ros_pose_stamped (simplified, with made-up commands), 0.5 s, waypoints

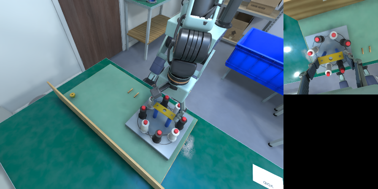R 485 162 148, 0 0 -100, 1 -100 0, 93. Base. Camera 760 233 589, -49 -34 -80, -63 77 6
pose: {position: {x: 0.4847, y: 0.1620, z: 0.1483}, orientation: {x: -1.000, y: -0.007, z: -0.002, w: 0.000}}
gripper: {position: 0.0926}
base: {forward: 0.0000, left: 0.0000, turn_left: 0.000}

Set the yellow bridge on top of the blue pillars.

pose: {position: {x: 0.4847, y: 0.1616, z: 0.1373}, orientation: {x: -1.000, y: -0.007, z: -0.003, w: 0.000}}
gripper: {position: 0.0833}
base: {forward: -0.0001, left: -0.0001, turn_left: 0.000}
